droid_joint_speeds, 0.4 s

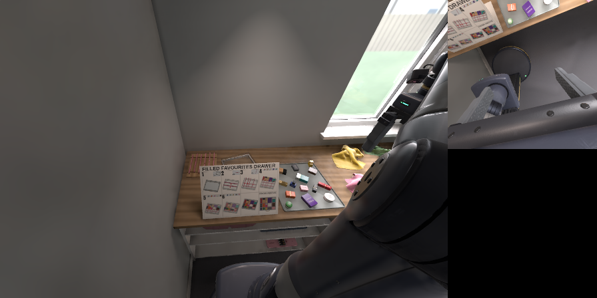R joints 47 11 54 0 115 -47, 300 -261 600, 0 0 -100, 0 -100 0, 110. Torso joints 589. Base. Camera 25 150 825, 77 -1 -64, -1 -100 0

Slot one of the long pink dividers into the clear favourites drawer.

[0.01, 0.00, -0.01, 0.00, 0.00, -0.01, 0.00, 0.000, 0.210, 0.150, 0.348]
